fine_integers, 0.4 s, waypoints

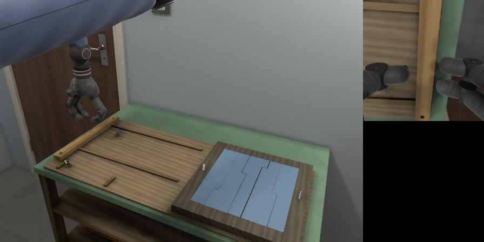R 619 137 93, 0 0 -100, -32 95 0, 34, tips 0 -29 159, 15 28 160, -15 28 160. Base. Camera 134 -842 648, 63 62 -47, 71 -70 1
61947,13731,9286,5156,-30986,-72,3405,0,-2889,15897,1517,2765,16023,-1517,2766,16028,0,0,0

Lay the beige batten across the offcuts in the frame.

61778,14157,8368,5171,-30982,-252,3448,0,-2915,15906,1517,2813,16014,-1517,2814,16019,-2,6,8
